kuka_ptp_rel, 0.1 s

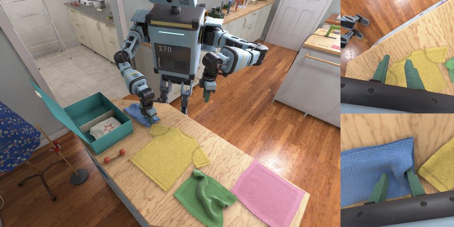R joints 84 5 -95 60 78 -79 85, 513 -25 19, -3 -4 -100, 46 89 -5, 38. L joints 102 55 -84 103 92 -97 -22, 457 306 241, 0 1 -100, 94 35 0, 32. Torso joints 504. Base. Camera 1192 337 818, -68 -22 -70, -31 95 0

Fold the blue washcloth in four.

R: GRIP(37.7)
